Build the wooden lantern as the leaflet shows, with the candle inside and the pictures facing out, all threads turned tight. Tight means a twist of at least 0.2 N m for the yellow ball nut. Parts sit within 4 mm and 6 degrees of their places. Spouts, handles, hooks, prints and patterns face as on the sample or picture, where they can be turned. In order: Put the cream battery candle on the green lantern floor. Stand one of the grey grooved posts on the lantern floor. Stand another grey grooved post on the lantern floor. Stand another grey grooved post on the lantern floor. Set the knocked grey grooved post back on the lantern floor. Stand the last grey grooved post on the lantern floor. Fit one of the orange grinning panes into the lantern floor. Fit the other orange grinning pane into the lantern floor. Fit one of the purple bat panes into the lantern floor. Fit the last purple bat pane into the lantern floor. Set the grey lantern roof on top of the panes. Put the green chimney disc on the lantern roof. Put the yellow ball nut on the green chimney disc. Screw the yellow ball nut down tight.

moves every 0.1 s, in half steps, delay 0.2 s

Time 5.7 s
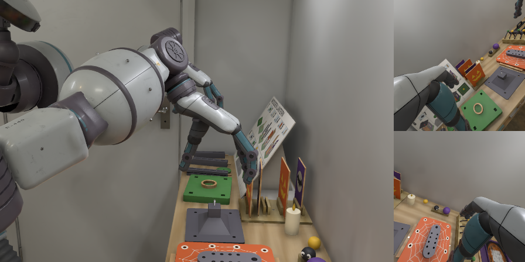C516 R514577453500600500596500471119t521486652i530630654m506630655e433549363 L503576581499600500404499530119t521514652i530370654m506370654e421587662

hold
R500494500e502508502 L500494500
R500482500e505520509 L500482500e500486500
R500466500e506518515 L500468500500500498500e500474500
R500452500498500498500e505508519 L498456500e500460500
R498444500e505498521 L498446500e500448502
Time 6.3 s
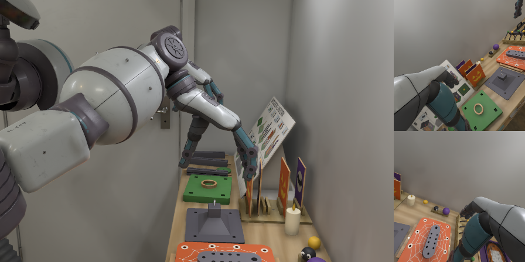C516 R514574453500600500596500471119t521486652i530630654m506630655e433551364 L503573581500600500404500530119t521514652i530370654m506370654e421586662

R498436502e503486521 L498436502498500500500e500440502
R500444502e497478518 L500444502e498448502
R500454502e491472515 L500454500500500498500e494454501
R500454500498500498500e489470514 L500454500500500498500e494450501
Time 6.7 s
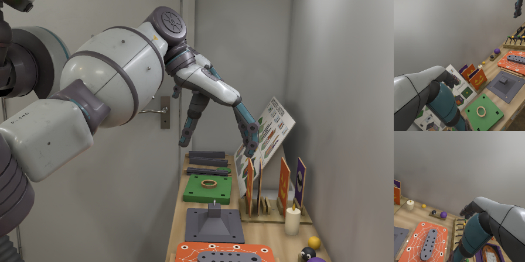C516 R514561453501600500596499471119t521486652i530630654m506630655e434551368 L502560581501600500404501530119t521514652i530370654m506370654e421575662

R500452500e487470514 L498454500e493450503
R498456500e487470514 L498456500e492452501
R498456500e485470516 L500456500e491450503
R500458500e483470517 L500458502e489448502
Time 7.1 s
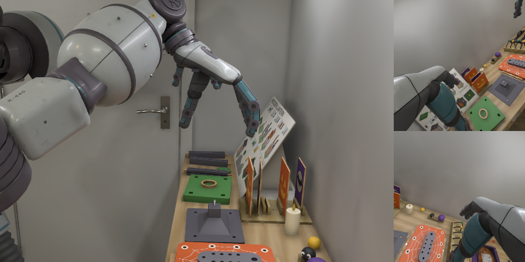C516 R514549453502600499596498471119t521486652i530630654m506630655e431543372 L502549581501600500405501530119t521514652i530370654m506370654e419562662

R500462500e480474521 L500462500e487448504
R500468502e478478525 L500464500e487446506
R502478500502500502500e475484526 L502472500e485448506
R502496498e475500526 L502490500502500502500e485460506
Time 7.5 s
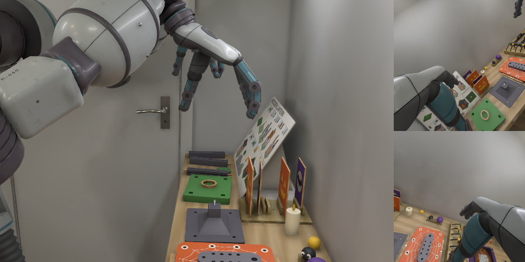C516 R514541453502600499596498471119t521486652i530630654m506630655e429538375 L502542581501600500405501530119t521514652i530370654m506370654e418553663

R502512498502500502500e486520522 L502506498501500504500e491478503
R502516500500500502500e498522512 Le498496502
L504504499
R502490500
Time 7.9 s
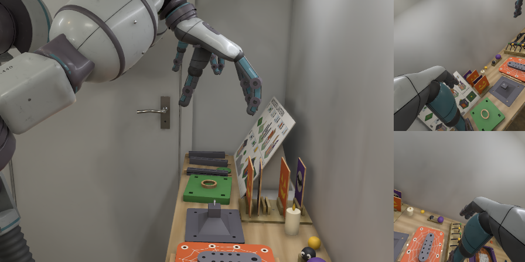C516 R514542453500600501596500471119t521486652i530630654m506630655e424538380 L502541581499600501405499530119t521514652i530370654m506370654e415544664

hold
B500500501
B503496508
B509490522
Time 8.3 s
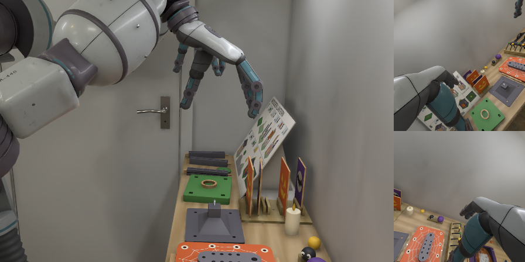C516 R514542453500600500596500471119t521486652i530630654m506630655e424539380 L503540581499600500404499530119t521514652i530370654m506370654e415544664

B517483538
B523478551
B528473561
B531470569
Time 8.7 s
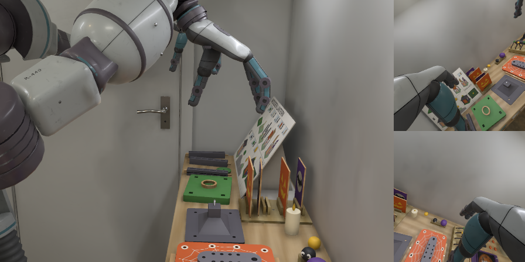C516 R521541461500600500598500479119t521486652i530630654m506630655e434539380 L499540587499600500402499522119t521514652i530370654m506370654e408545663

L500498500 B533469573
B532469573
B530471568
B527475560
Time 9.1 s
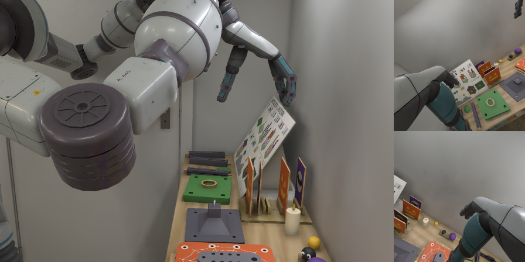C516 R537541480500600500600500499119t521486652i530630654m506630655e467539384 L490540599499600500400499502119t521514652i530370654m506370654e386545656

B522479549
B515485536
B508491521
hold
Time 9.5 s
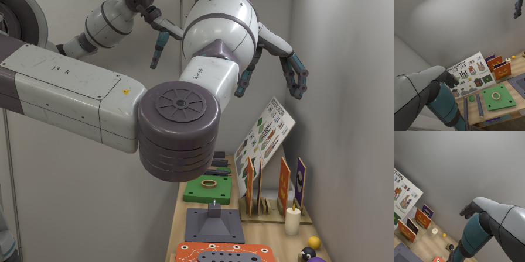C516 R548542498500600500599500516119t521486652i530630654m506630655e496539393 L482540608499600500401499485119t521514652i530370654m506370654e368545646

hold
hold
hold
hold
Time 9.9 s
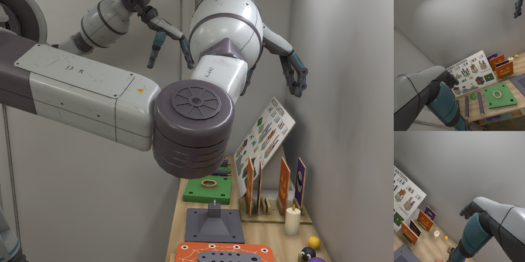C516 R548541501500600500598500518119t521486652i530630654m506630655e501539396 L479540610499600500401499483119t521514652i530370654m506370654e364545644

hold
hold
hold
hold
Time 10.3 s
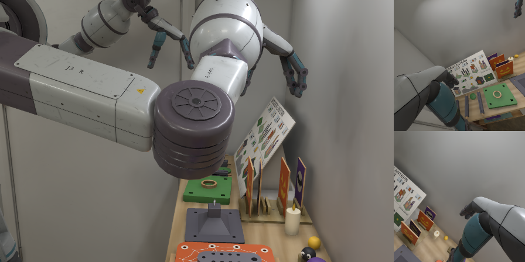C516 R548542501500600500598500518119t521486652i530630654m506630655e501539396 L480540610499600500401499483119t521514652i530370654m506370654e364545644

hold
R510528503500496500500t500501500i500499500m500499500
R521556508500494500500t500504501i500496501m500495500
R532582511500492500500t500508501i500493501m500492500
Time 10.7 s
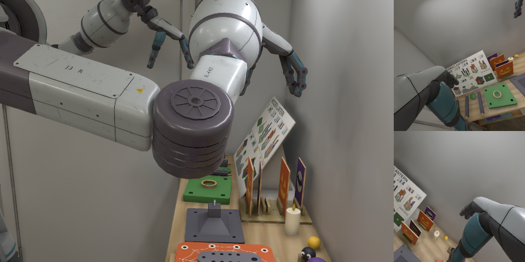C516 R549543502500600500598500519119t521487652i530629654m506630654e501540395 L479540610499600500401499483119t521514652i530370654m506370654e364544644

R538588516500488500500t500510501i500491501m500490500
R540598517500488500500t500511500i500490500m500489500e485540494
R541598518501488498500t500510500i500490500m500489500e485538496
R542598517501488498500t500510500i500490500m500489500e484538501
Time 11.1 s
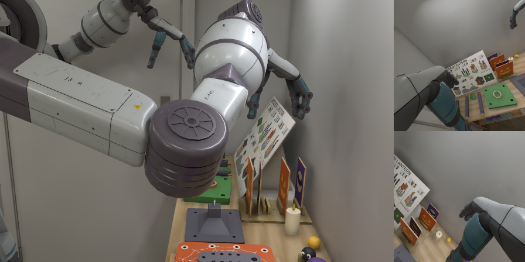C516 R555559504499600499597501525103t522496653i530620655m506620654e499546395 L479540610499600500401499483119t521514652i530370654m506370654e364545644

R542598517501488498500t500510500i500490500m500490500e485538506
R542598517501488498500t500511500i500490500m500490500e487536508
R541602518501488498500t500511500i500490500m500489500e487536510
R540602517501488498500t500502500i500499500m500499500
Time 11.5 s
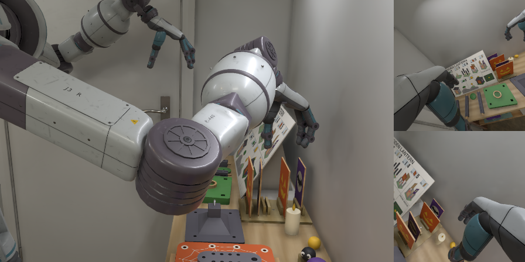C516 R564580508500600499594501534077t522509653i530606655m506607654e496554396 L479540610499600500401499483119t521514652i530370654m506370654e364544644

R534602515501488498500t500513499i500492499m500496499
R527604510501488498500t500499500i500498500m500497500
R520602507501488498500t500502500i500496500
R511582506503492500500t500507500i500494500m500497500e486528505
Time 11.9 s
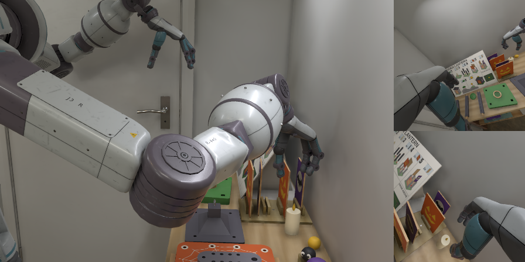C516 R572604511499600499590501543057t522521653i530597654m506599654e493563400 L479540610499600500401499483119t521514652i530370654m506370654e364544644

R503560502501494498500t501520497i500487498m500495499e490518500
R502532501t500501500i500499500m500499500
R500516500t500492501i500506501
Ri500508501m500502501
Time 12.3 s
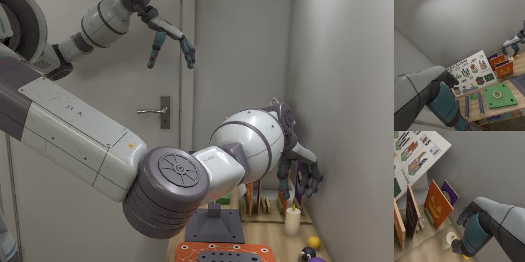C516 R574618512500600499588500547040t522531652i530589654m506594654e491568401 L479540610499600500401499483119t521514652i530370654m506370654e364544644

hold
Rm500501500
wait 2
R500500500
hold
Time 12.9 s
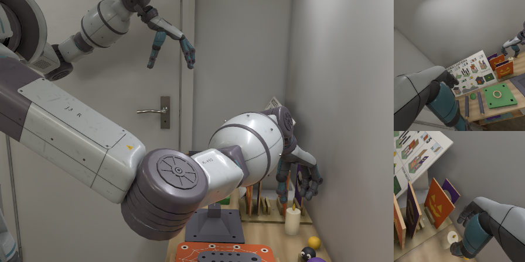C516 R574618512500600499588500547057t522520654i530596655m506597654e490568401 L479540610499600500401499483119t521514652i530370654m506370654e364544644

hold
R500518500
R500536500
R498548499
R500542500
R500542500
